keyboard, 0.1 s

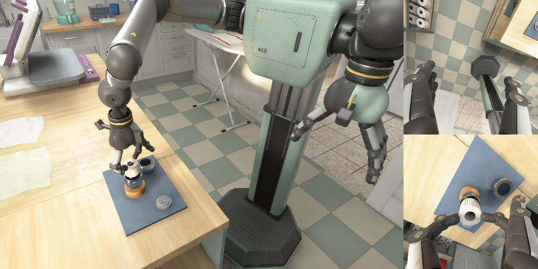R -203 497 535, 0 100 1, 35 -1 94, 35, tips 0 -28 129, 23 85 143, 0 25 131, -23 85 143. L 257 296 361, 0 100 0, -74 0 67, 126, tips 0 76 145, 23 -74 147, 0 -74 147, -23 -74 147. Base. Camera 619, 1 59 81, 100 -1 0

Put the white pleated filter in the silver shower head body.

R> f3 x14
